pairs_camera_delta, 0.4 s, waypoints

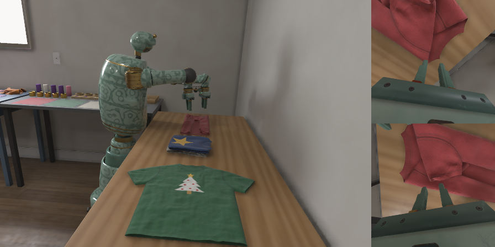R 26 -109 1744, 6 96 29, 39 25 -89, 29. L 142 -131 1822, -1 96 28, -36 -27 89, 28. Base. Camera 501, 5 -95 -30

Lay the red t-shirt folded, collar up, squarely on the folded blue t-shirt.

R: position x=-12 y=+0 z=+80 rotation rx=+1.9 ry=+25.4 rz=+9.2 | L: position x=+20 y=+29 z=-8 rotation rx=-0.2 ry=+23.2 rz=+8.9 grip=+3 | base forward=+0 left=+0 turn_left=+0.0
